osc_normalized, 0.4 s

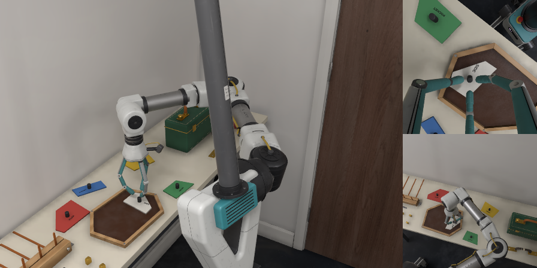R 507 -73 859, 0 0 -100, -33 95 0, 28, tips 0 -20 200, 17 10 200, -18 10 200. Base. Camera -560 722 1861, 60 -62 -51, -72 -69 0

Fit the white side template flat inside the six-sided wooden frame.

[0.002, 0.000, -0.037, 0.001, 0.002, 0.004, 0.68, 0.000, 0.000, 0.000, 0.000, 0.000, 0.000, 0.000, 0.000, 0.000, 0.000, 0.000, 0.000]
